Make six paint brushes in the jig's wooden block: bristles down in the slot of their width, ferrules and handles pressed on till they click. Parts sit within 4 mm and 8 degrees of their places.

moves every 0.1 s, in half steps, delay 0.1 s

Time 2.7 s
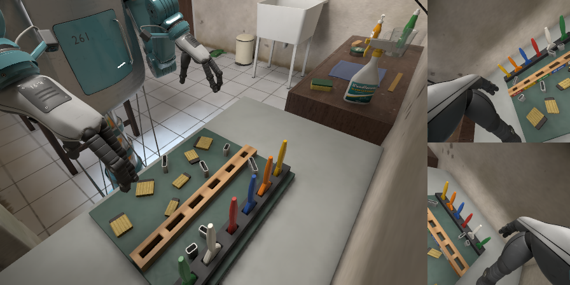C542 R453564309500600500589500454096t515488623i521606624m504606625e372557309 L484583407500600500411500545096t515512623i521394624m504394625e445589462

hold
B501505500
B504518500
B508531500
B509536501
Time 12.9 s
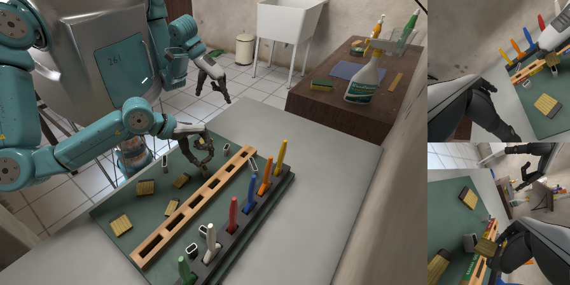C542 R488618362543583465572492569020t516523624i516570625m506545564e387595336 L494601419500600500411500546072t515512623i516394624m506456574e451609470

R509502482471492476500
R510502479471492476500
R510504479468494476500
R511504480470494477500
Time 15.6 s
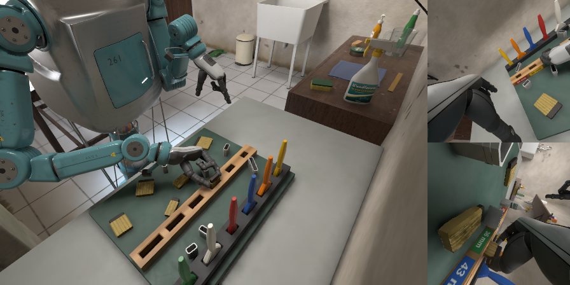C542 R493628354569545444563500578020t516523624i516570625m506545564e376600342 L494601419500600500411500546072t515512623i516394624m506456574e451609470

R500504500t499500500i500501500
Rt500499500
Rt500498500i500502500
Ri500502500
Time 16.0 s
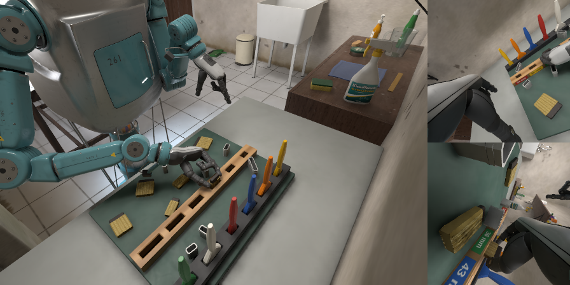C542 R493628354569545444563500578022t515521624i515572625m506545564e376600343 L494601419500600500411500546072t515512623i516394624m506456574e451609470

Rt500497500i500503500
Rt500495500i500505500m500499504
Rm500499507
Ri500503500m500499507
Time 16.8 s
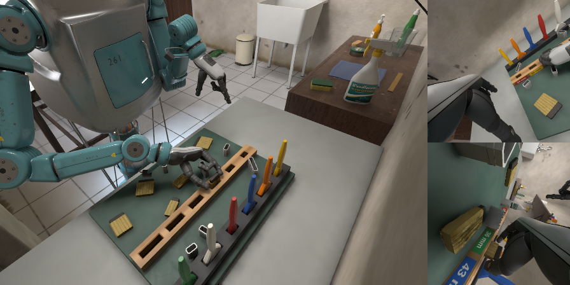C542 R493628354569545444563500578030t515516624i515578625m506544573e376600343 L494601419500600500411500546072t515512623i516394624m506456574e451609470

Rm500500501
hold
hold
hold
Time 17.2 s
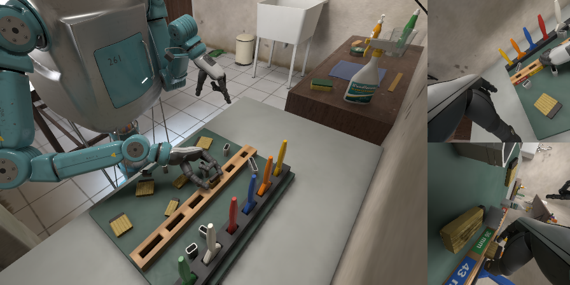C542 R493628354569545444563500578030t515516624i515578625m506543574e376600343 L494601419500600500411500546072t515512623i516394624m506456574e451609470

R498490501
R498478501
R498466501500498500500
R499462508501498502500t500497500i500503500
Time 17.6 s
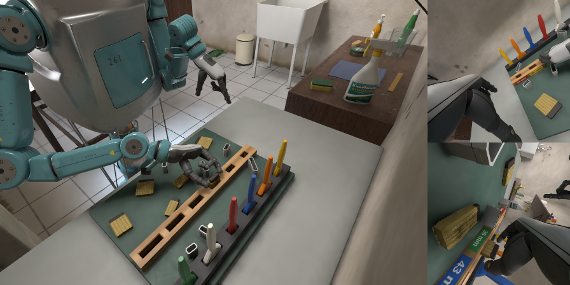C542 R492624354570545444563500578030t515516624i515578625m506544574e376599341 L494601419500600500411500546072t515512623i516394624m506456574e451609470

R492472535505492507500t500492500i500509500
R484486565509486513500t500490500i500510500
R478502588510482518500
R476514599511480519500
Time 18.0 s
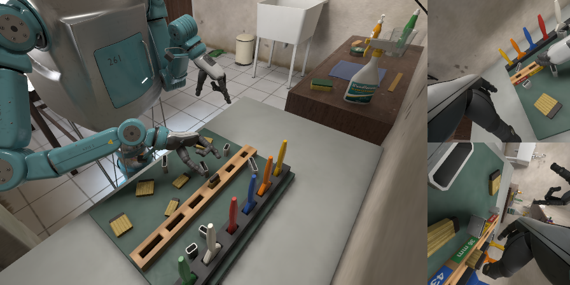C542 R489621366570553452556501583044t515507624i515587625m506544574e379597338 L494601419500600500411500545072t515512623i516394624m506456574e451609470

R476518602512478521500
R476518602512478521500
R478518601512478521500
R479518595511478519500
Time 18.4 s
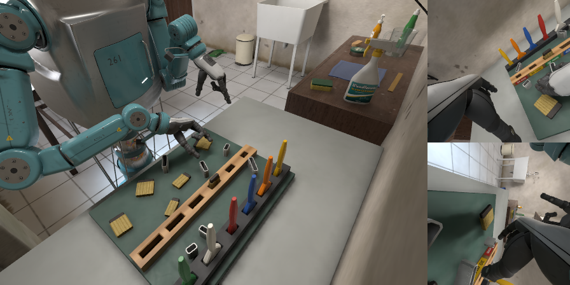C542 R484626389567567468542501591046t515505624i515588625m506544574e385600341 L494601419500600500411500545072t515512623i516394624m506456574e451609470

R483516580509482516500
R486512561509488513500
R493506532506492508500
R498502511
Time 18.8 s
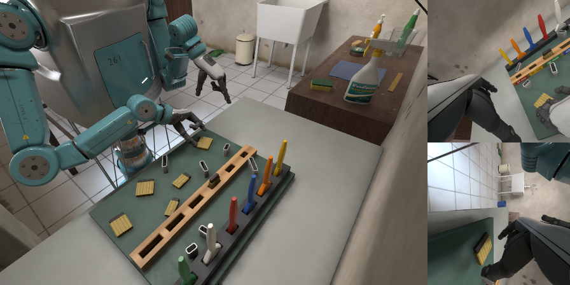C542 R481628402563574479532500595046t515505624i515588625m506544574e390601345 L494601419500600500411500545072t515512623i516394624m506456574e451609470

hold
hold
R500516500
R502532499502502499500
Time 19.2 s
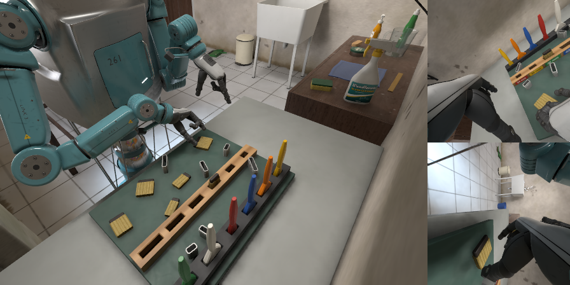C542 R481630402563575479532500595046t515505624i515588625m506544574e389601345 L494601419500600500411500546072t515512623i516394624m506456574e451609470

R500536500
R500528500t500503500i500496500
R500520500t500508500i500491500
R500510500t500503500i500497500
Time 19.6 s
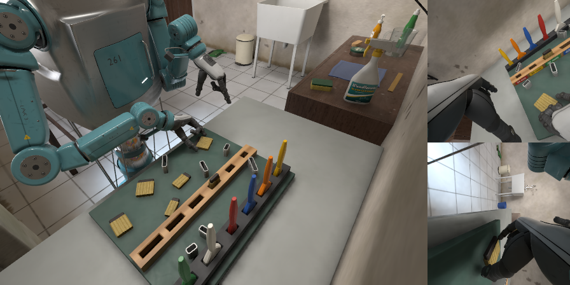C542 R481636402563575479533499594041t515508624i515584625m506544574e388602346 L494601419500600500411500546072t515512623i516394624m506456574e451609470

R500504500t500505500i500495500m500500499
Rt501511499i501490499m500500497
Rt501517499i501484499
Rm500500497
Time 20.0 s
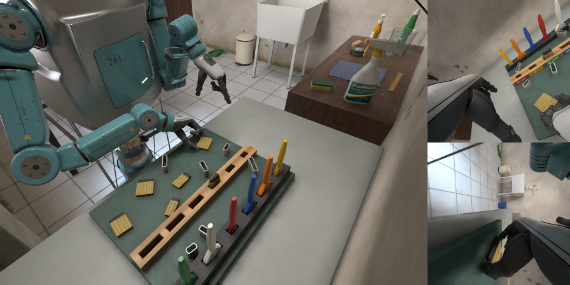C542 R481636402563575479533499594035t514512624i515579625m506544572e387603346 L494601419500600500411500546072t515512623i516394624m506456574e451609470

R500498500t502517498i501484498m500500497
R499484496498498501500t502518498m500500497
R498468490494494502500t502517498m500500497
R495468479487486506500m500500497
R493478469481480511500
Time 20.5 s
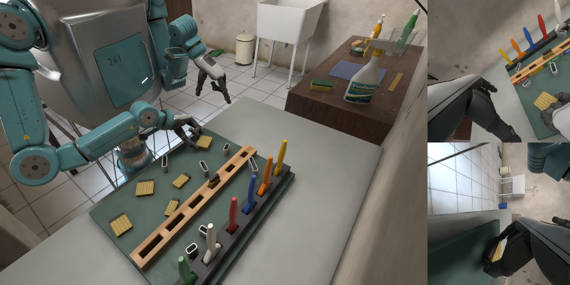C542 R480632401563575479530502595035t515512624i515579625m506544568e390600342 L494601419500600500411500546072t515512623i516394624m506456574e451609470

R491484460478476513500m500500497
R490488458478474513500
R489488456476472514500
R489486456476472514500t500517498m500501498e526460467
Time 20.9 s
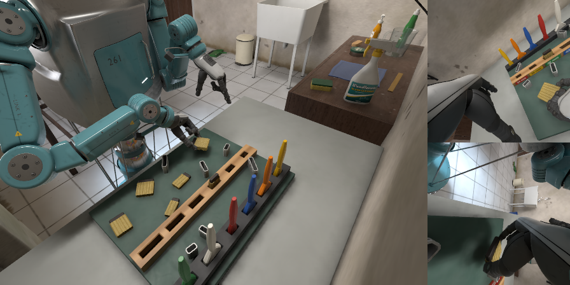C542 R478629392560576477511520597035t515512624i515579625m506544565e397590332 L494601419500600500411500546072t515512623i516394624m506456574e451609470

R489486456477474516500
R489488456477474516500
R490488458476474514500
R490488458476474514500
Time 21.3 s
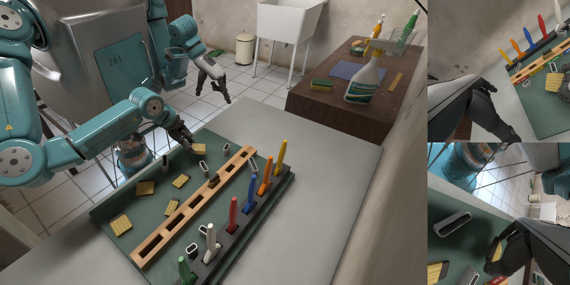C542 R476626383557579475489537592035t514512624i515579625m506545563e401582327 L494601419500600500411500545072t515512623i516394624m506456574e451609470

R489488456476474514500
R489488456476472514500
R489488459476472514500
R490488458476474514500
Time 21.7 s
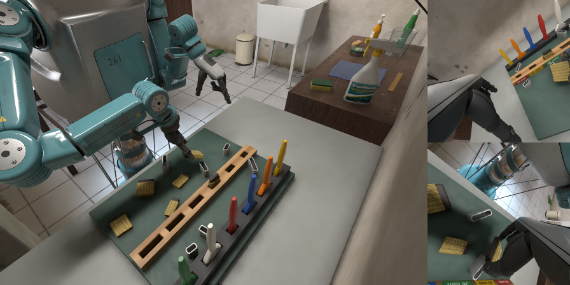C542 R473624374554579473466550580035t514512624i515579625m506545563e405575324 L494601419500600500411500546072t515512623i516394624m506456574e451609470

R490492458476474514500
R487496458476474514500
R487496458476474514500
R487496458476474514500
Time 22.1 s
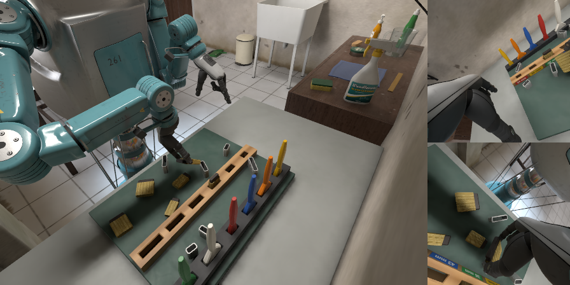C542 R471622364552580469447559561035t514512624i515579625m506545563e408570322 L494601419500600500411500546072t515512623i516394624m506456574e451609470

R490496458476474514500
R490496458475474513500
R489496459475474513500
R487496458476474514500
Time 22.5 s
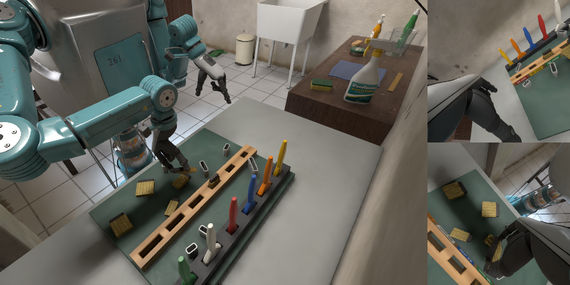C542 R469621355551578465431562538035t514512624i515579625m506545563e410567321 L494601419500600500411500546072t515512623i516394624m506456574e451609470

R487496458476474514500
R489496456476474514500
R489496456476474514500
R487496458476474514500
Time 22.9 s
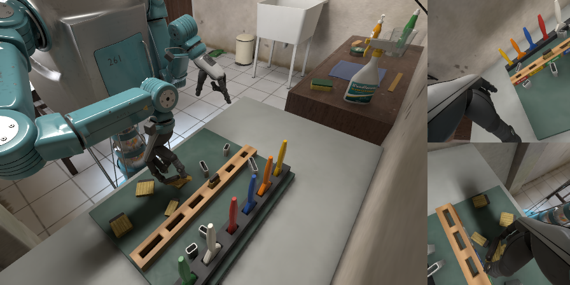C542 R466620346550577461420558512035t514512624i515579625m506545563e411563320 L494601419500600500411500546072t515512623i516394624m506456574e451609470

R489496459476472514500
R489496459476472512500e504468492
R489498459476474512500
R487496458476474514500
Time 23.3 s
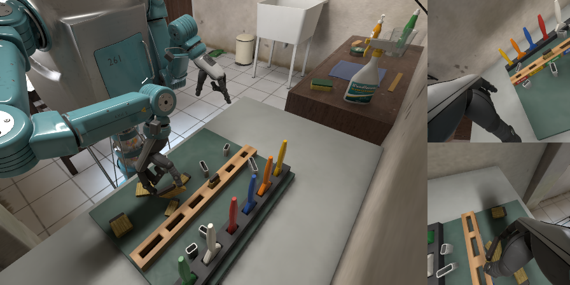C542 R464619337551575457415550485035t514512624i515579625m506545563e411558318 L494601419500600500411500546072t515512623i516394624m506456574e451609470

R487496458476474514500e495482493
R487496458476474514500e499470491
R487496458476474514500e496472491
R487496458476474514500e492482491
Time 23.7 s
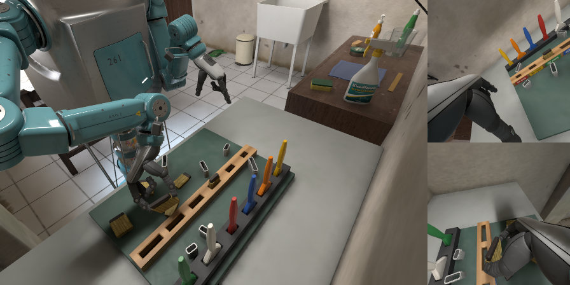C542 R461619327552572454416536461035t514512624i515579625m506545563e410553316 L494601419500600500411500545072t515512623i516394624m506456574e451609470

R487498458475474513500
R487498458475472513500
R487496458478472513500
R487496458478474513500
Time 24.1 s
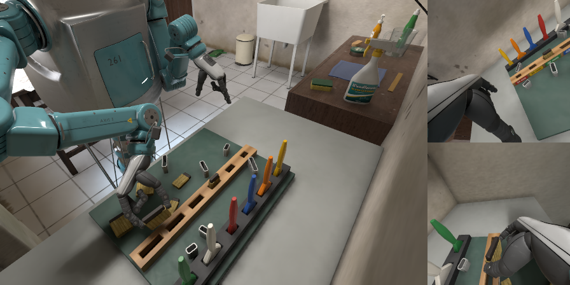C542 R459618318555569453423519439035t514512624i515579625m506545563e406551314 L494601419500600500411500546072t515512623i516394624m506456574e451609470

R488500462479478512500
R490504468481480511500
R494514477486486508500
R497522485491492504500
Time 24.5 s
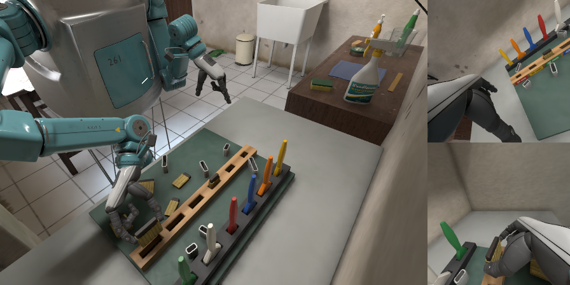C542 R457618310557567452433503426035t514512624i515579625m506545563e403550313 L494601419500600500411500546072t515512623i516394624m506456574e451609470

R498518494
hold
hold
hold
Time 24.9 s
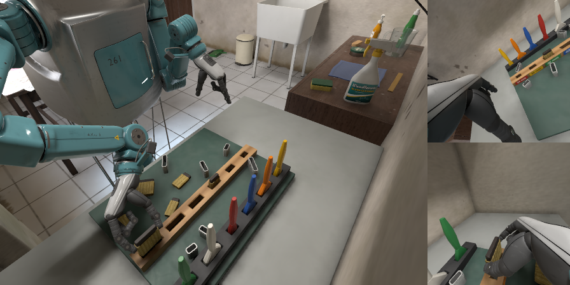C542 R456621309557566451435500424035t514512624i515579625m506545563e404551314 L494601419500600500411500546072t515512623i516394624m506456574e451609470

R500502503504498502500
R499504506507498503500
R500508503506500501500
R500514500503500500500
R500520500
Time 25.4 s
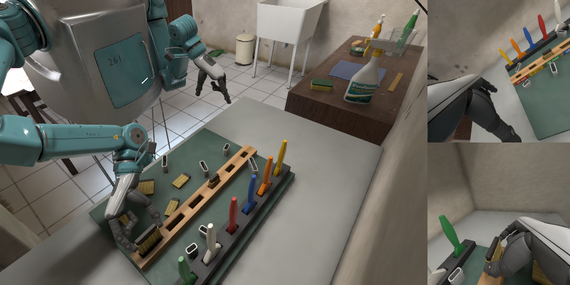C542 R456622310557568454435502424035t514512624i515579625m506545563e403551314 L494601419500600500411500546072t515512623i516394624m506456574e451609470

R498524501
R500522500
R500516500
R500510500
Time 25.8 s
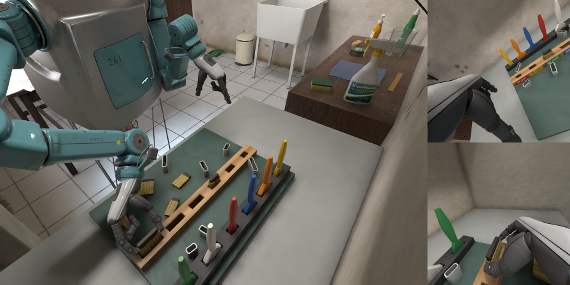C542 R456627310557568454436502424035t514512624i515579625m506545563e405554314 L494601419500600500411500546072t515512623i516394624m506456574e451609470

R500508500
hold
hold
hold
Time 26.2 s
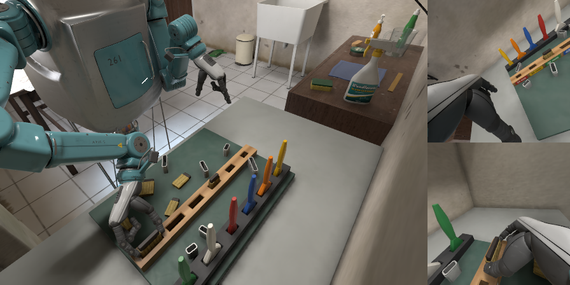C542 R456628310557568454435502424035t514512624i515579625m506545563e405554315 L494601419500600500411500546072t515512623i516394624m506456574e451609470

R500502500t501508499i501492499
Rt501500500i500499500
R500502500t500499500i500501500
Rt500499500i500502500
Rt500498500i500502500
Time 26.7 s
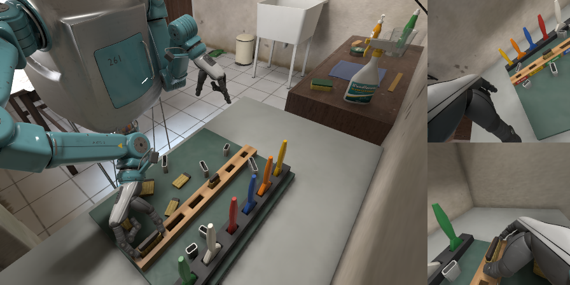C542 R456629310557568454435502424038t515510624i515581625m506545563e405554315 L494601419500600500411500546072t515512623i516394624m506456574e451609470

Rt500498500i500502500
Rt500494500i500507500m500499504
Rt500495500m500499507
Rm500498507
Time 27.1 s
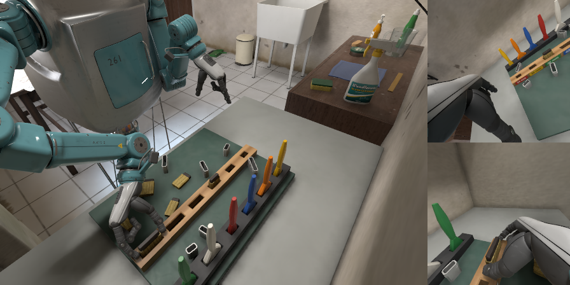C542 R456629310557568454435502424044t514506624i515586626m506544565e405554315 L494601419500600500411500546072t515512623i516394624m506456574e451609470

R500498500t501499500m500500506
R500490500m500500504
R500478500m500501503
R498468501
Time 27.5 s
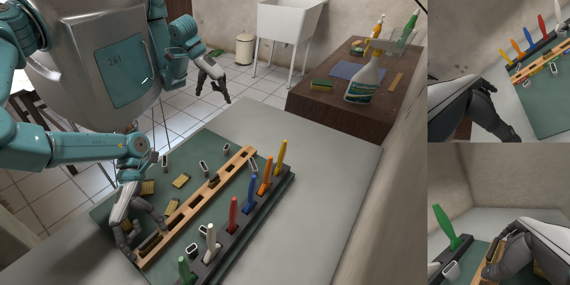C542 R456627310557568454436502424047t515504624i515589625m506543573e404553314 L494601419500600500411500546072t515512623i516394624m506456574e451609470

R495464503t500502500i500497500m500500501
R478470518501504502500t500505500i500495500m500500501
R458480531502508503500
R440500547502512506500t500504500i500495500
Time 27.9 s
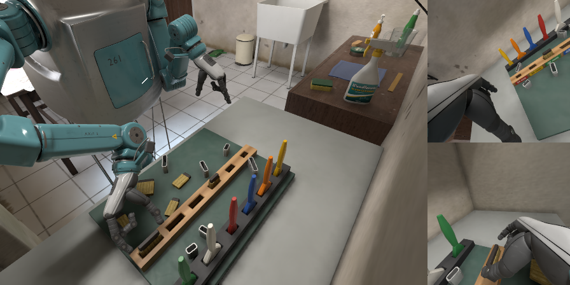C542 R453621312555569453434502425042t515507624i515585625m506543574e402551313 L494601419500600500411500546072t515512623i516394624m506456574e451609470

R428518558503512508500t500504500
R424526563503514508500t500501500i500498500e518528512
R426526559503514508500t500507500i500493500m500500498e543510516
R440522547502512506500t500499500i500499500m499500500e551498518
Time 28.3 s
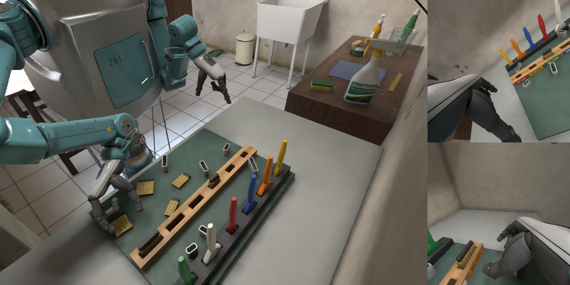C542 R437624324547573450427500431037t515511624i515582625m506544574e406555315 L494601419500600500411500546072t515512623i516394624m506456574e451609470

R455516534501508504500t500506500i500494500m500500499e543500516
R475510520t500499500i500503500m500500501e524502510
R492504506501502502500
hold
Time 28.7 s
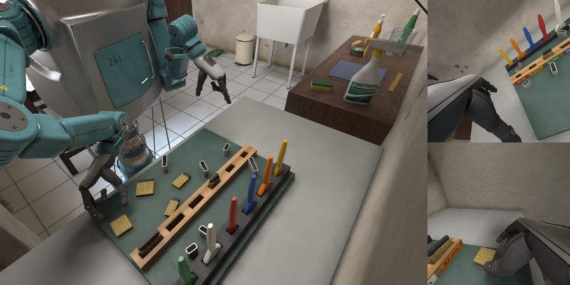C542 R429627330543574448424498435032t515514625i515579626m506544574e411556318 L494601419500600500411500545072t515512623i516394624m506456574e451609470

hold
R507518493
R511536485501500502500
R510542486
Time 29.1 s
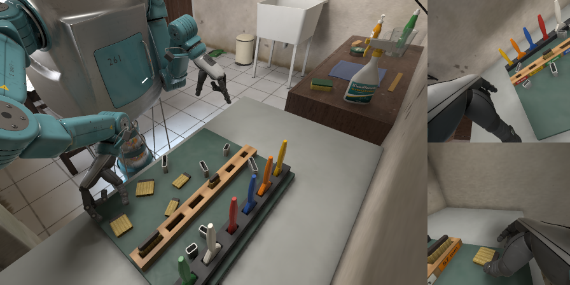C542 R430630329543574448424498435035t515512624i515581625m506544574e412557318 L494601419500600500411500546072t515512623i516394624m506456574e451609470

R504538492t500503500i500497500
R502526496t500509500i500492500
R502512499t500501500i500498500
Rt499506499i500495499m500500499
